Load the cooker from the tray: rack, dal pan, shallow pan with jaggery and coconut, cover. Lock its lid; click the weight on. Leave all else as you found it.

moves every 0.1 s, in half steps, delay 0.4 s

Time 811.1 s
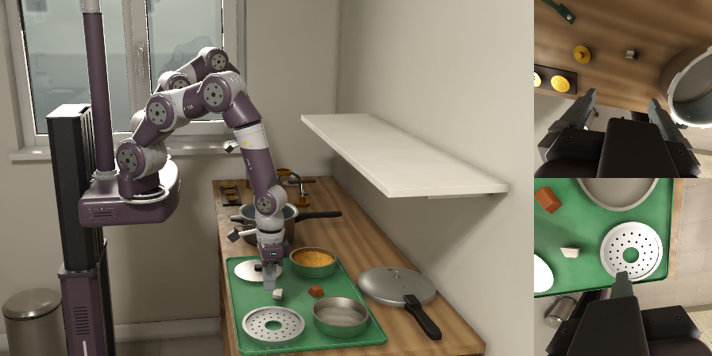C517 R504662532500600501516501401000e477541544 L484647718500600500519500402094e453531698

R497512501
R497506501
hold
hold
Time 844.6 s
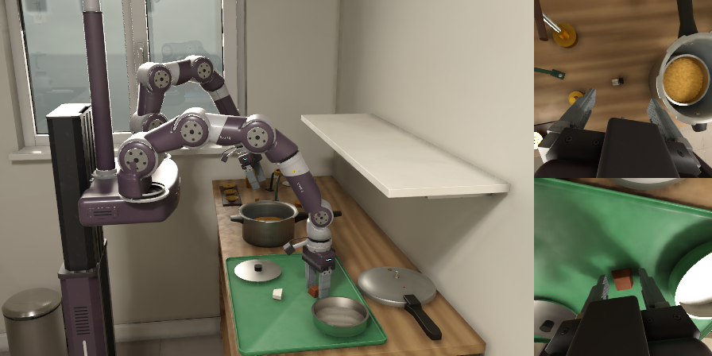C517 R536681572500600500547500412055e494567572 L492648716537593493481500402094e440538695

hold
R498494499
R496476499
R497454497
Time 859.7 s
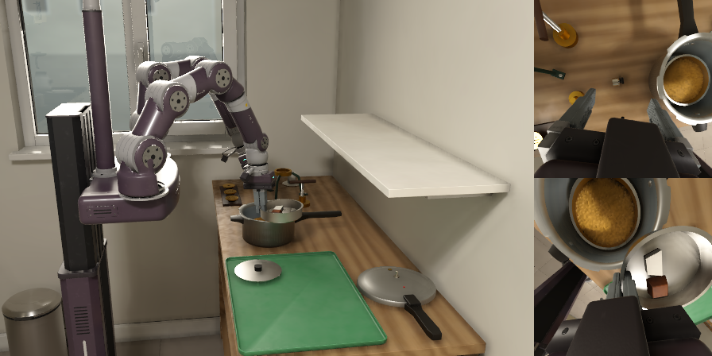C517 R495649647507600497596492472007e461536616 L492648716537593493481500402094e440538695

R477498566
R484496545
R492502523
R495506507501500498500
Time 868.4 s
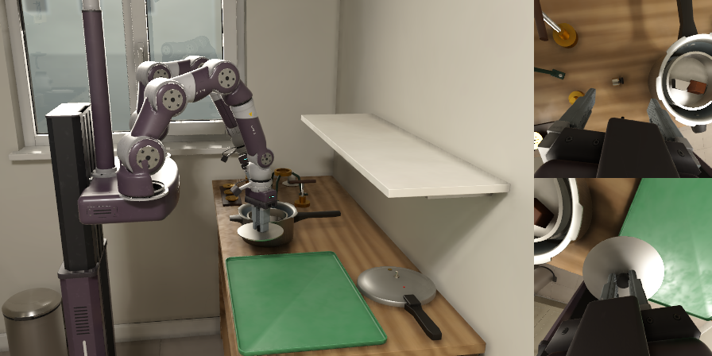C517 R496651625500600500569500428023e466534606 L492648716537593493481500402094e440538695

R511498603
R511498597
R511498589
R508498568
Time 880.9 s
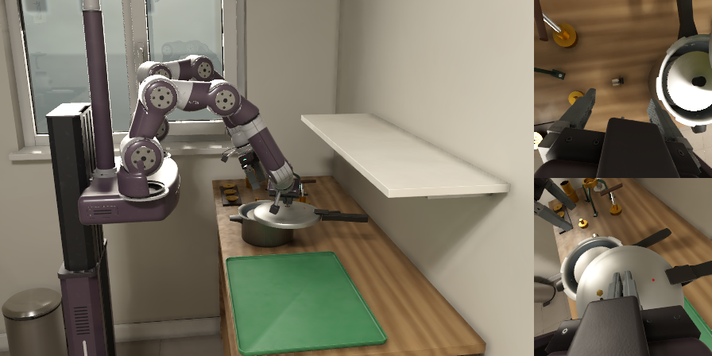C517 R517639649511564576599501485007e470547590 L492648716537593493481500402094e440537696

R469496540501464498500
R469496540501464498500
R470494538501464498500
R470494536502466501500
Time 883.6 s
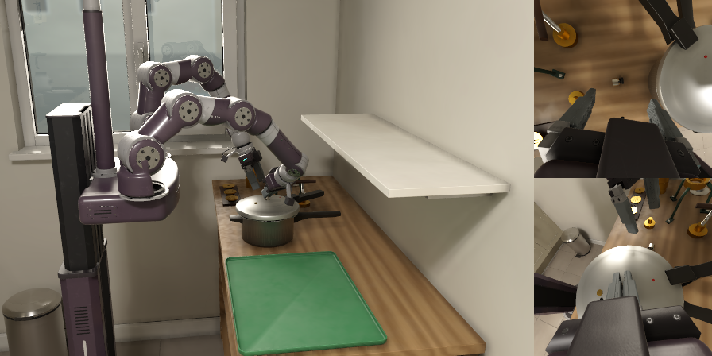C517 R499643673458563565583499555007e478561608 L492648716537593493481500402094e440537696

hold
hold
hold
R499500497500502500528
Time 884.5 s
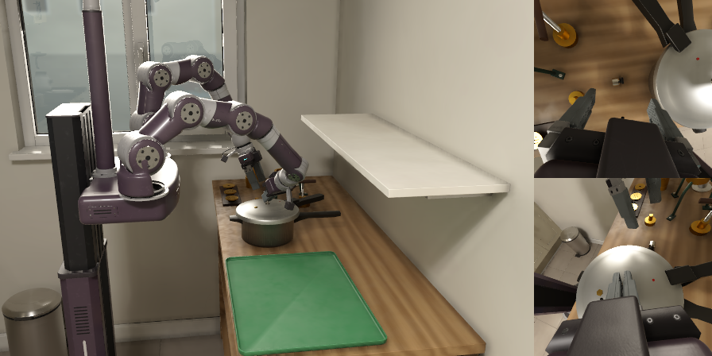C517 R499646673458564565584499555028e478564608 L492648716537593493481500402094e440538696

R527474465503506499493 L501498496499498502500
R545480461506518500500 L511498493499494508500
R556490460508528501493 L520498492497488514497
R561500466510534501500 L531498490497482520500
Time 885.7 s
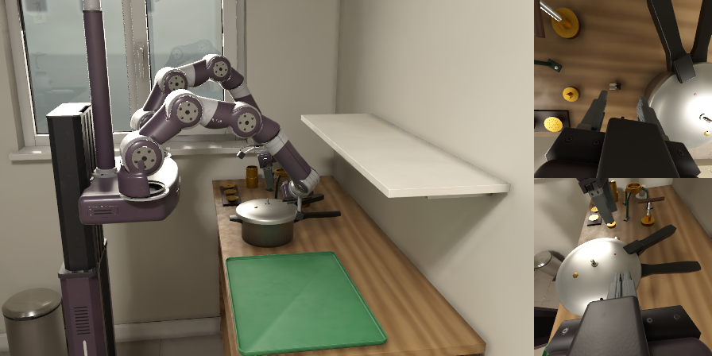C517 R523644659488554583598495517005e483564593 L506649714517599500507498400044e458538693

R566526517511536500500 L546496497518472485494
R567526519511536500500 L544496496517474481500
R566526519511536500500 L544494496516476478500
R566526519511536500500 L542494495517476476500
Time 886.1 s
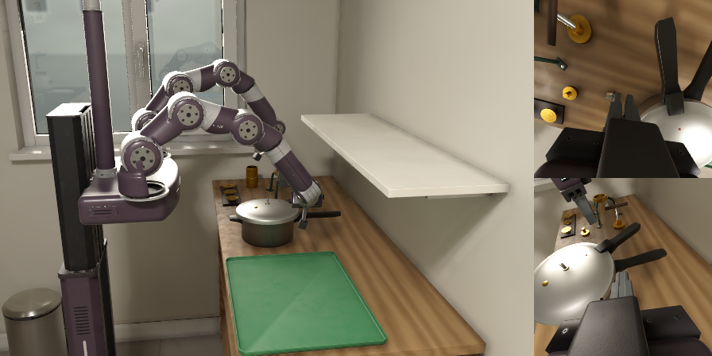C517 R536647656510548587599495491000e485570592 L518649712514598513529509405006e465542687

R562532522509536499500 L540496495515478476500
R554538527509532499500 L535500495512480477500
R537538528506522500500 L524508498508484482500
R515534524503512499500 L511520500
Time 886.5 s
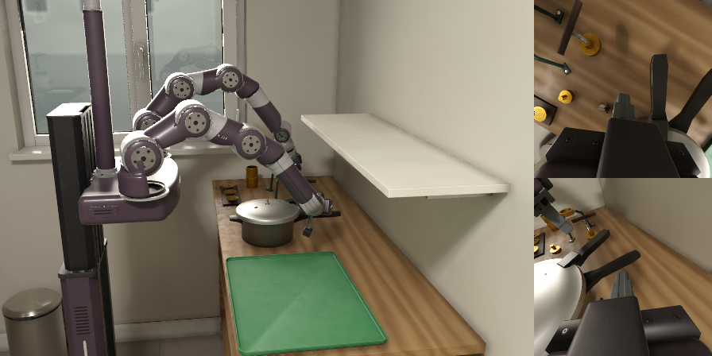C517 R551653660532542585594498466000e486581595 L527648712523593528547515413000e467545682

R500524517 L501524498501498496500
R495516509 L496518499
R495508502 L496508499
hold
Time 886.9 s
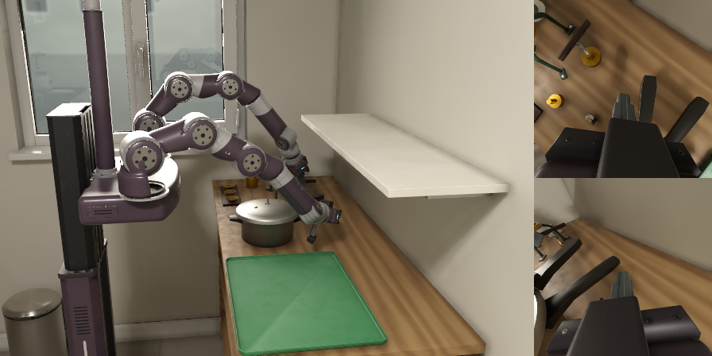C517 R560661665546538580586500450000e485592599 L534649711530587538559514421000e467550679

L498500499
hold
hold
R495498513 L496516501500498500500
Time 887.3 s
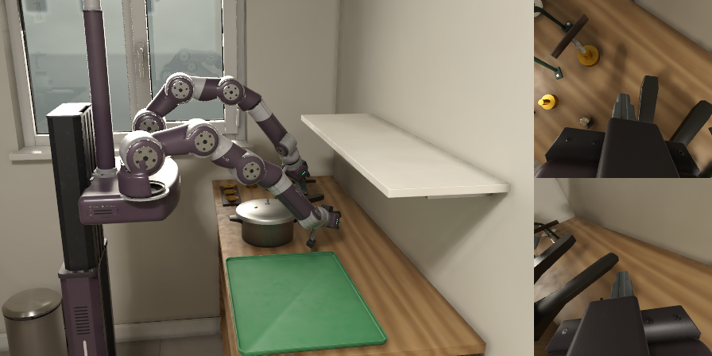C517 R561665667548537579585500448000e484597601 L534653711531587539560514421000e468553679

R493498525 L494534500
R492498529 L493542502500498500500
R494496523 L498534499
R496496511 L507518486
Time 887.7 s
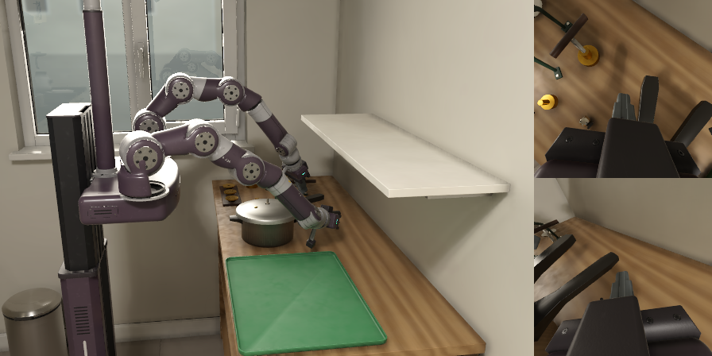C517 R561665668548537579585500448000e484597601 L534654712531587539560514421000e468554679

L516504472
L521498469501506498500
L521498469501512498500
R496498501 L520496473500516500500
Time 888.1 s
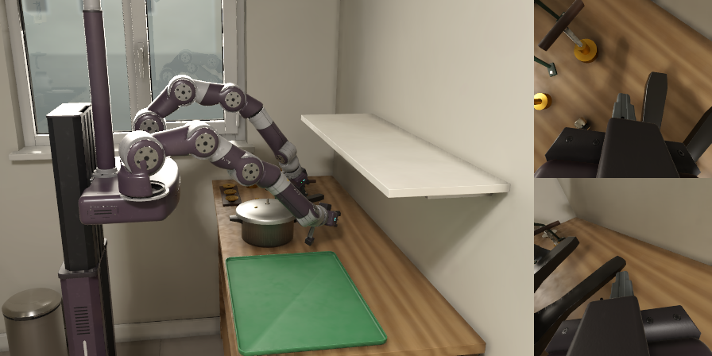C517 R560665673549537579585500448000e483599604 L534662712530587539561514422000e470561678

L517496476500516500500
L515496476500516500500
L515496476500516500500
L515498476500514500500
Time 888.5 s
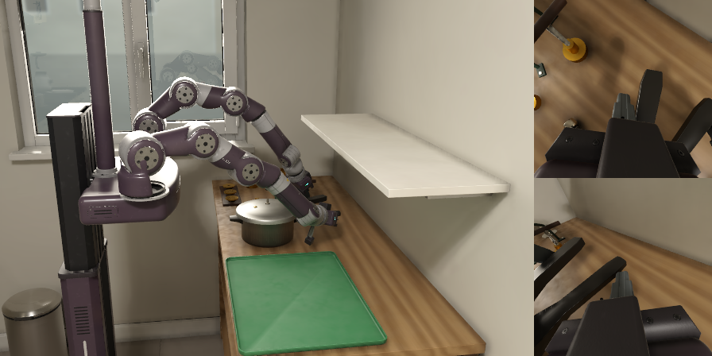C517 R560665673549537579585500448000e483599604 L539662706533586538557514419000e472562676

L514496473500514500500
L514496473500516500500
L514496473501516498500
L512496472499514497500
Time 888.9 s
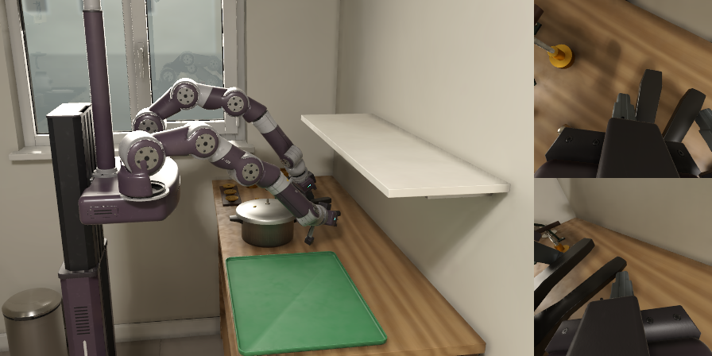C517 R560665673549537579585500448000e483599604 L542662702536587534548514414000e472562675

L512498470498516499500
L511498470500516500500
L511496470500514500500
R496498499 L511496470500514500500
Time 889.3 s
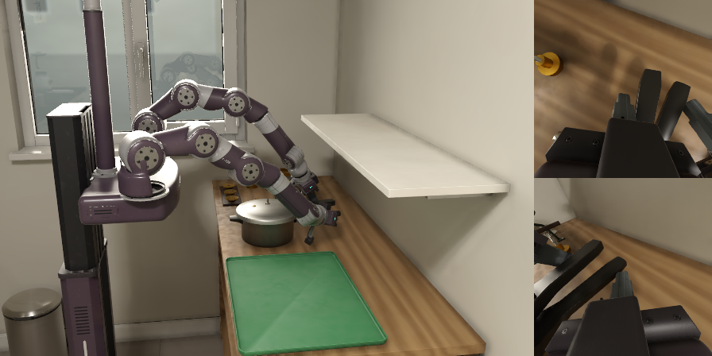C517 R560665673549537579585500448000e483599604 L545662698540587530538514409000e473562674

L509496469500514500500
L509496469501514498500
L506496470501512498500
L505496474500510500500
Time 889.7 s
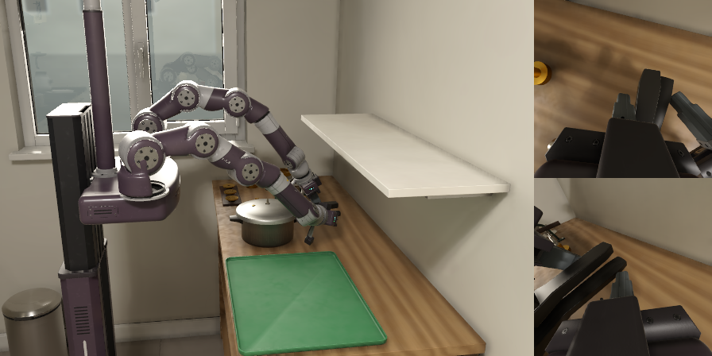C517 R560665674549537579585500447000e483599604 L548662693543587525528514405000e474562672

L503498478498508499500
L501496484
hold
hold
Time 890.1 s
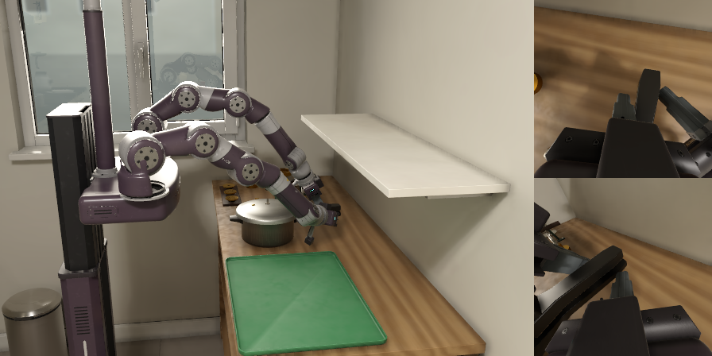C517 R560665673549537579585500448000e483599604 L550662687546586521517514403000e475562671

R498498482 L495488509500500500500
R494494462 L490482528501502503510
R474476447 L481482536504512506507
R451454447 L472490531505524510507
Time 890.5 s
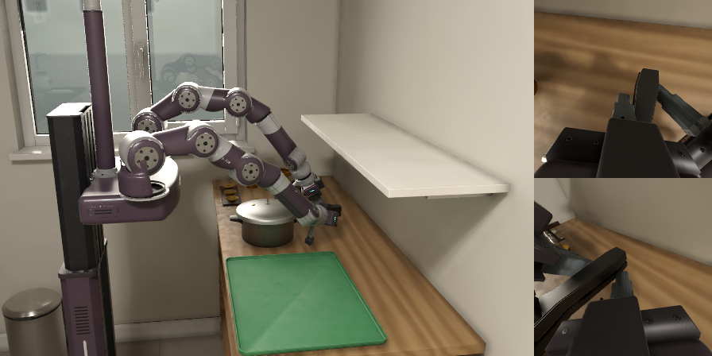C517 R560665673549537579585500447000e483599603 L551662686546587519514514402000e475562671

R432440453 L468494525506530513500
R423438460 L467496520506532513506
R420438464499498502500 L469498515506534513500
R420440462497494501514 L471498515506534515504
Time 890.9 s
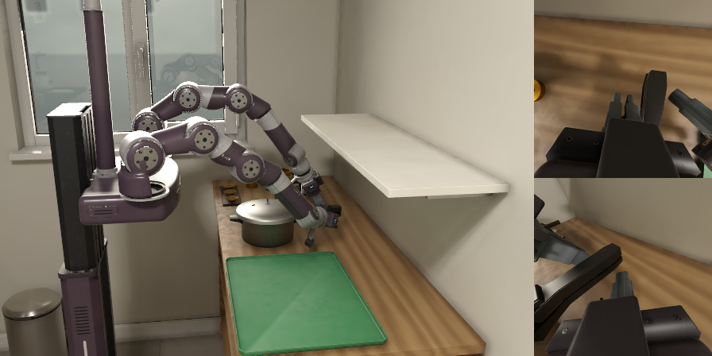C517 R557662665549537579585500447000e483589599 L549660691545588517507516401004e476557675

R420452464495484502500 L471498515506534515500
R420466464490474505513 L469498515506534513504
R426480468485468506500 L471496515506534513500
R433488473483466505513 L471496517506534515504
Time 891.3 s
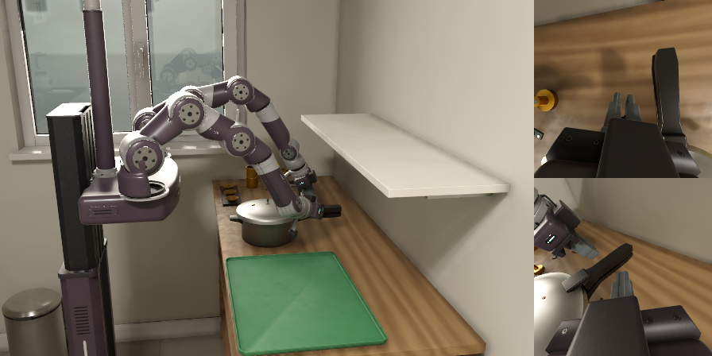C517 R542650656549538579585499447000e475569594 L542659695540591511483519403016e476552680

R437492474483466505500e491470478 L471496517506536515500
R438492472483466505514e492470480 L471496517506534513504e497502509
R436490471483466505500 L469496517508534513500e495498515
R436490471483466505511 L468496519508534513504
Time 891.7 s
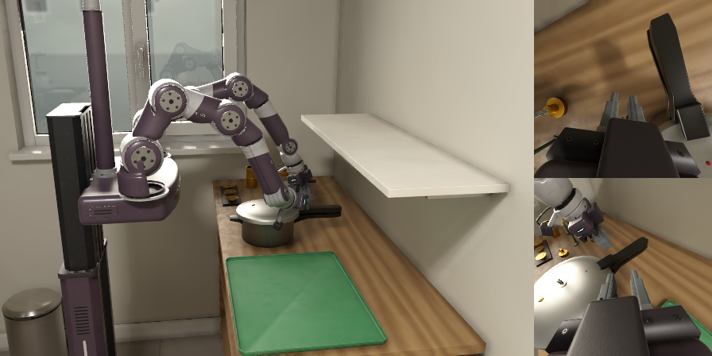C517 R526644649534546582593498463039e472557589 L537659699533594506458520411024e474551684

R440492473486468504500 L468498519506534513500
R443494474486472504505 L470498519506532513504
R459492479488478504500 L470496519506532513500
R471494486492484504500 L470496519507532515504
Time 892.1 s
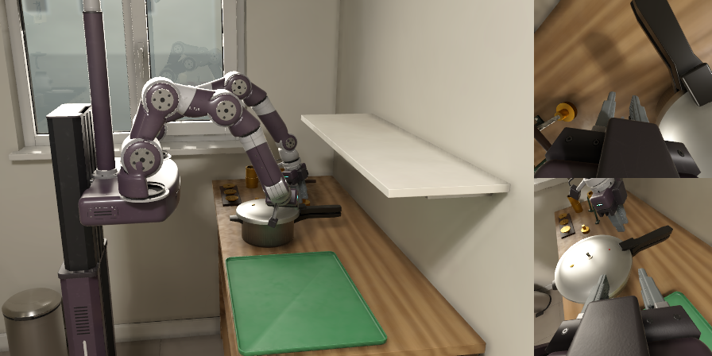C517 R515642644515555582599497483054e470552586 L531659702525597503438518424028e473550687

R484496492 L470496519507534515500
L470496519506534513504
R496500499500498500500 L468494519506532513500
L466496520506532513505
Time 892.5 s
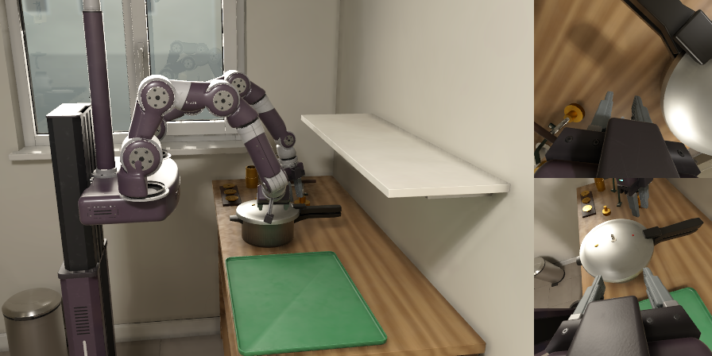C517 R504641639498563578600499503070e469546584 L525659706517599502420515442036e472549689

R498498499 L459508520506532513500
L450526516506530513500
L443546512505520510500
L443558506502510505500
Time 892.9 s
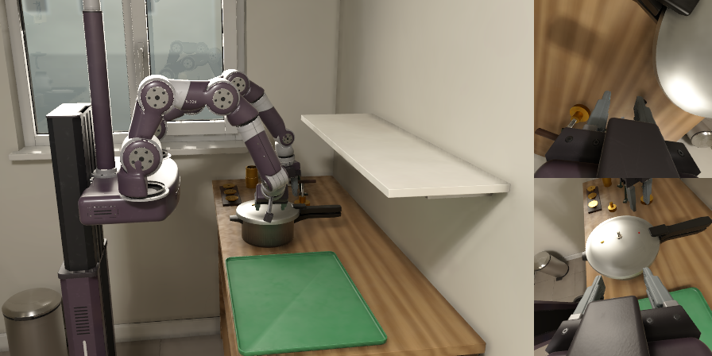C517 R503641638495564577600500507070e469545584 L519658710507600503407508464044e471549691

L453550501
L469534498
R499498497 L484520499
L492514497
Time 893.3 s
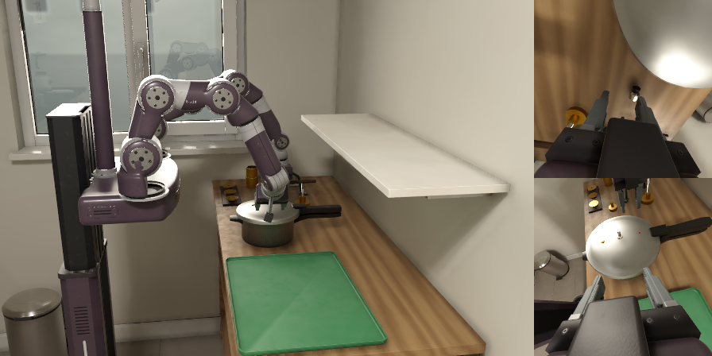C517 R503641638494564577600500507070e469545584 L508665714499600506401500485049e471552694

L498506499
hold
hold
hold
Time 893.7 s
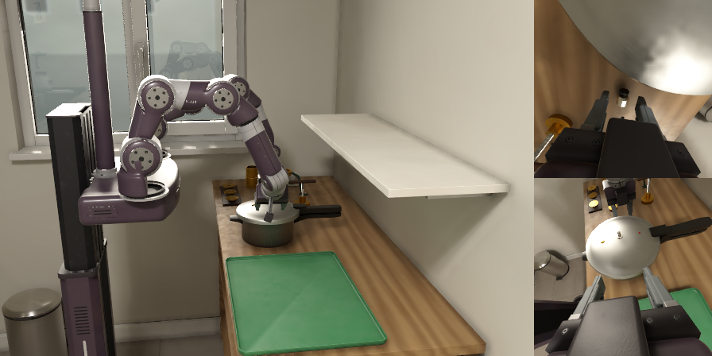C517 R503641638495564577600500507070e469545584 L502672714499600506401500485049e471554696

hold
hold
R497498501 L499496497
hold
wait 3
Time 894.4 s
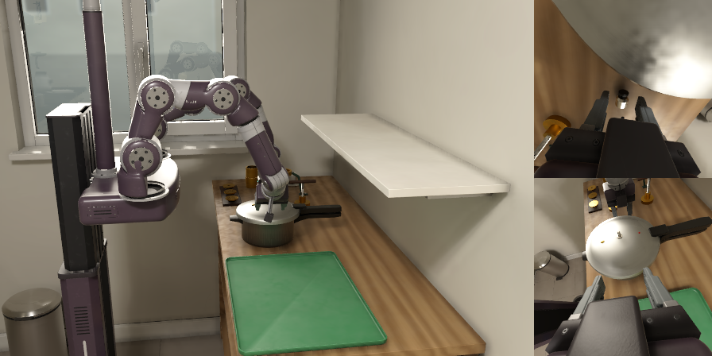C517 R503641638495564577600500507070e469545584 L502673714499600506401500485049e471555696

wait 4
L498516495
L498532495498498499500
L498536495
L499528497498500499500
L497522497
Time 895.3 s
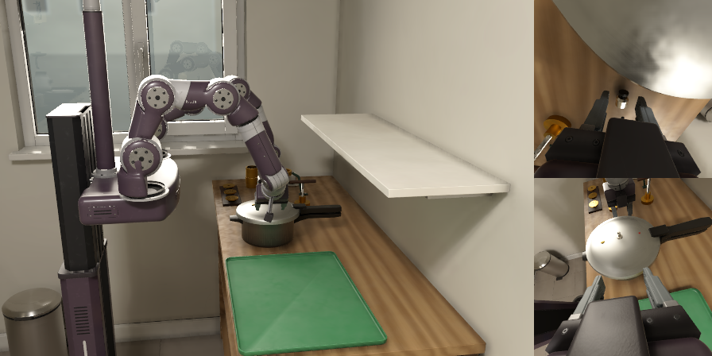C517 R503641638495564577600500507070e469545584 L502674713499600506401500485049e471556696

L498516499
hold
L498502499
hold
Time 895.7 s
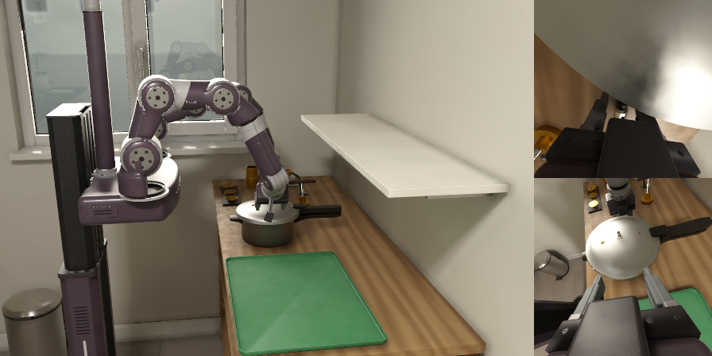C517 R503641638495564577600500507070e469545584 L502681713499600505401500485049e473561696

L498498499500500500460
L498496499500500500460
L498498499501500498460
L499498497501500498479
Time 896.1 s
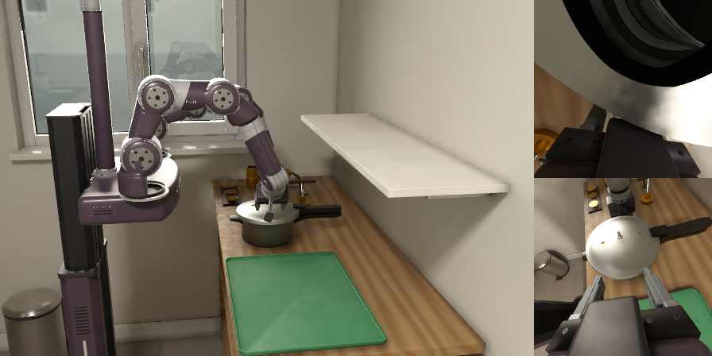C517 R503641638495564577600500507070e469545584 L502682713499600505401500485049e473563697

hold
hold
L497486501
L497464503
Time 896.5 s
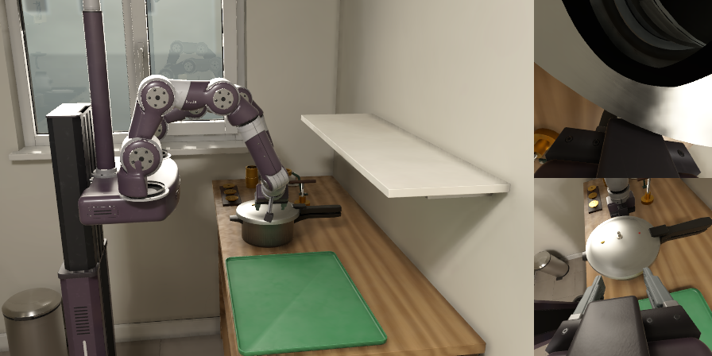C517 R503641638495564577600500507070e469545584 L502682713500600505401501485020e473562697

L497434503500496500500
L497408501501492498500
L497406497500484494500
L499424491501474490500
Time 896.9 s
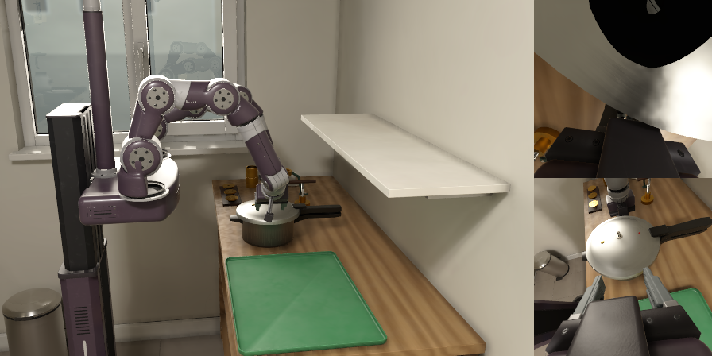C517 R503641638494564577600500507070e469545584 L502680713500600505401501485020e473562697

L500446489500468487500
L500462487499466485500
L500470487499466485500
L501474485499466485500
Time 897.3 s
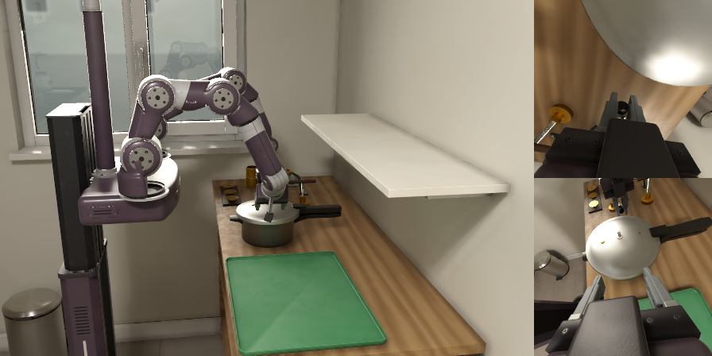C517 R502641638494564577600500507070e469545584 L502662713504600506404505473020e467544694

L499476485498466482500
L499478485496466482500
L500478483496466482500
L500478483496468480500
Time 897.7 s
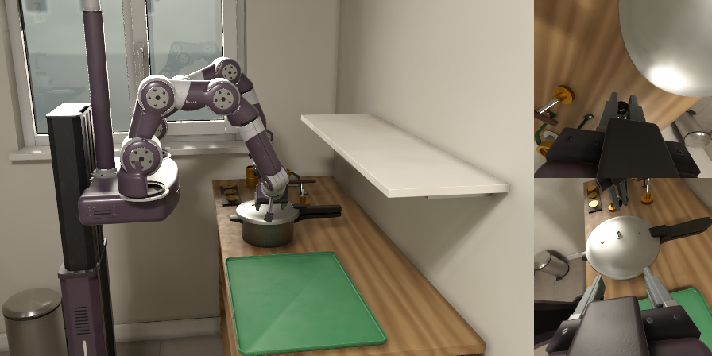C517 R503641638494564577600500507070e469545584 L502656711512599508413514453020e464539692

L500476481497470478500
L501472479495470477500
L500468477494472475500
L501466473495476471500
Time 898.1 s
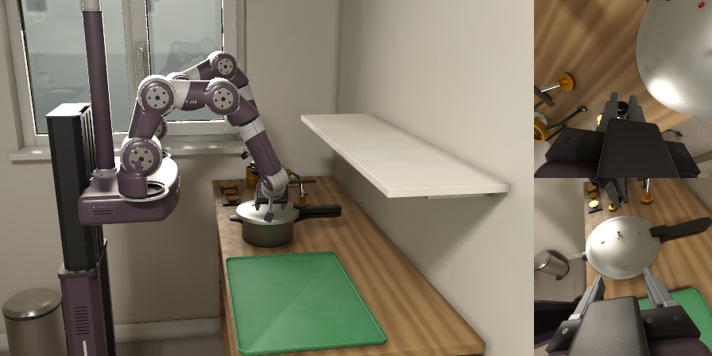C517 R503641638494564577600500507070e469545584 L503651708525596510432525431020e460533689

L499466466496478469500
L500468464494482468500
L500470464493484466500
L500472464491486465500
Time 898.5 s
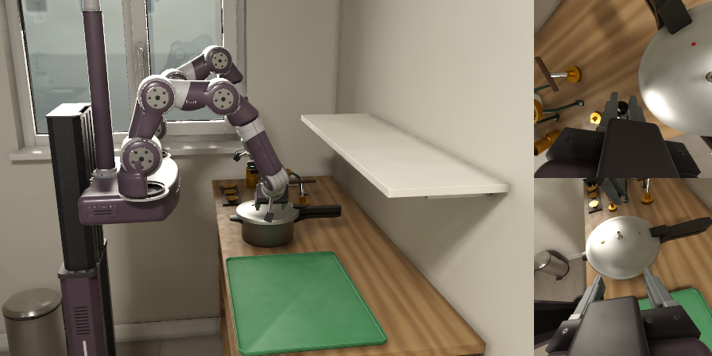C517 R503641638494564577600500507070e469545584 L503646704538592514451532419020e457529687

L498476463491488465500
L499480466489490464500
L500484468487492466500
L500488468482496466500
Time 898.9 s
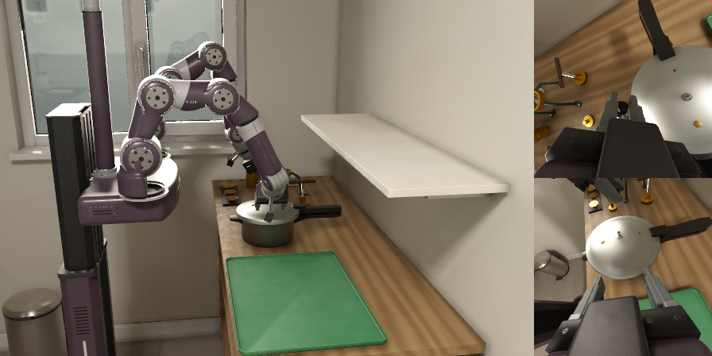C517 R503641638494564577600500507070e469545584 L504639696559579517474539412020e453525681

L499488468480502466500
R498500499 L498488470480506467500
L497490472479510469500
L499490472478512471500
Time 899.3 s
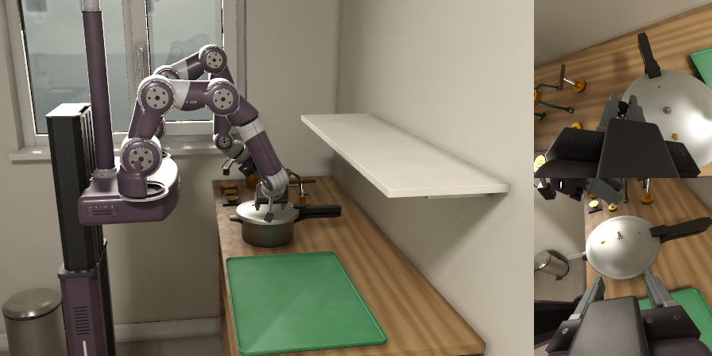C517 R503641638494564577600500507070e469545584 L504636690574566516487536408020e455528679

L500490470478516471500
L498490470478518471500
L495488471478520473500
L495488473479522476500
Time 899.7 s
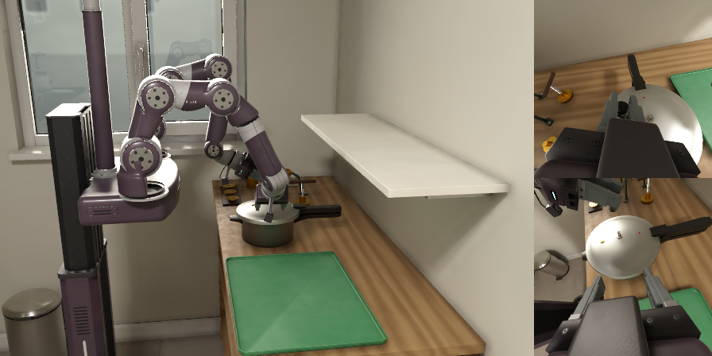C517 R503641638495564577600500507070e470545584 L504634683587549503490524403020e458536682

L495488473481524476500
L493488472480526478500
L493488472482528479500
L495492473483528481500
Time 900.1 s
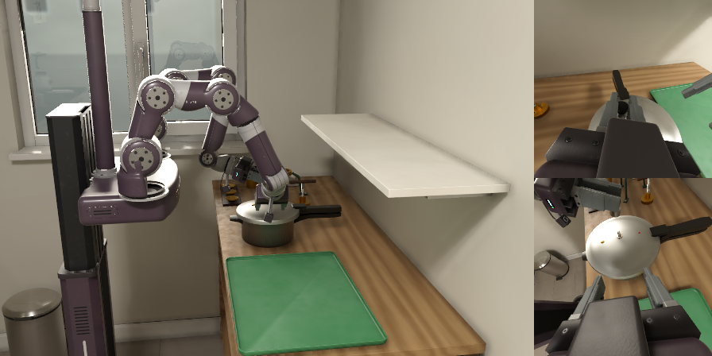C517 R503641638495564577600500507070e470545584 L504631676595527483480510403020e460548691

L495504479488522485500
L496522488
L497528497
L498522499
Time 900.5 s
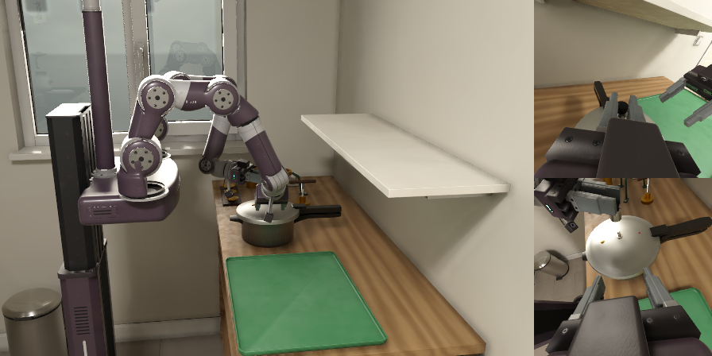C517 R503641638495564577600500507070e470545584 L503629671593511465465502406020e460554697

L498510499
hold
Le477498488
Le477498488
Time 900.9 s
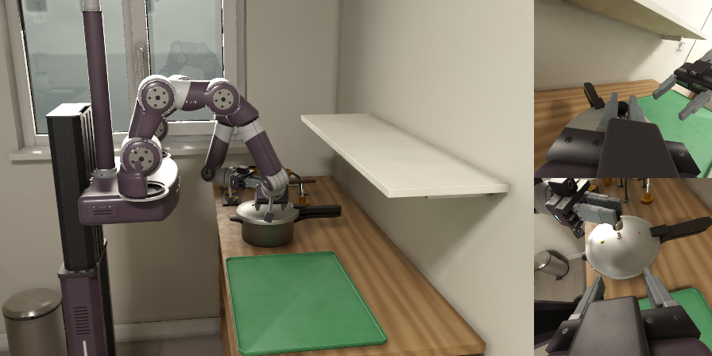C517 R503641638495564577600500507070e470545584 L503634669591505458458500409020e461564700

Le486498491
hold
hold
hold
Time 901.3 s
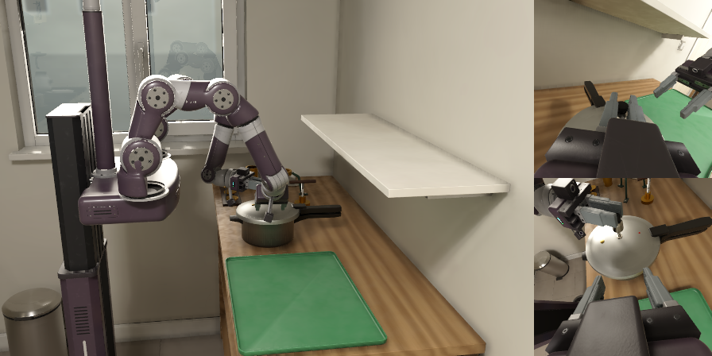C517 R503641638494564577600500507070e470545584 L503634669591505458458500409020e460564699

L498506499501500498500
L497514497503500499500
L495520496
L496520499
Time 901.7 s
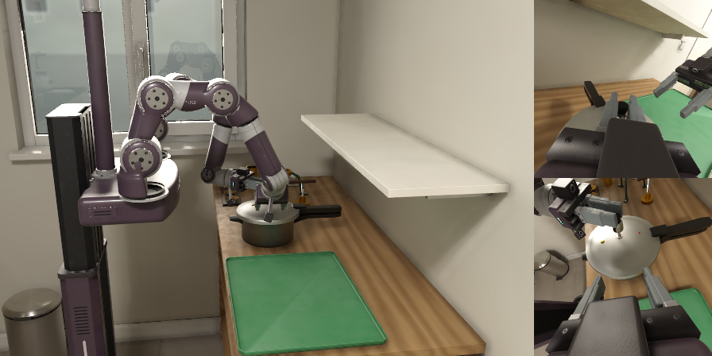C517 R503641638495564577600500507070e469545584 L503634669591505458458500409020e459563699

L498520499
L498520499
L498522499
L496522499
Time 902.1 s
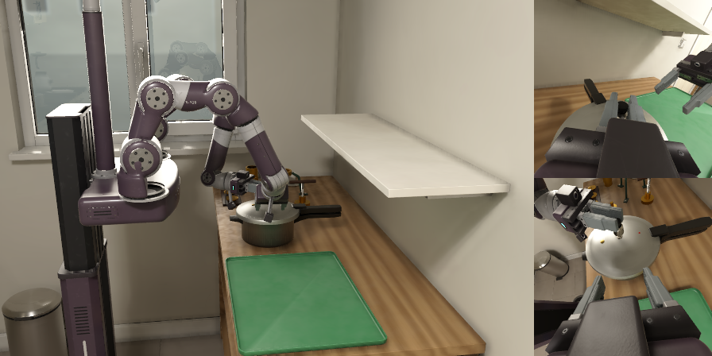C517 R503641638495564577600500507070e469545584 L503638669591505458458501409020e460568699

hold
L499520497502500507509
hold
hold
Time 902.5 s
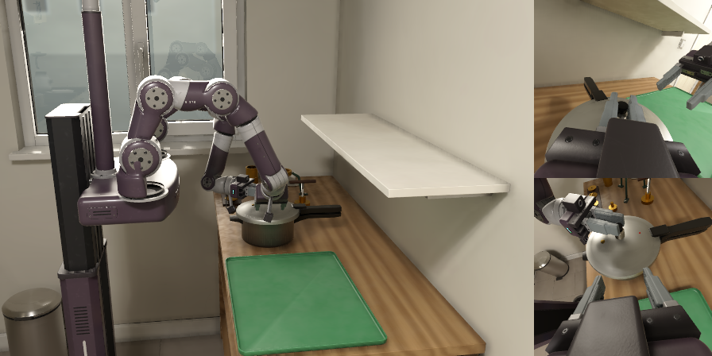C517 R502641638495564577600500507070e470545584 L503641669591502459458502409021e460572700

L499508497
L499498497
L499490497
L499484497
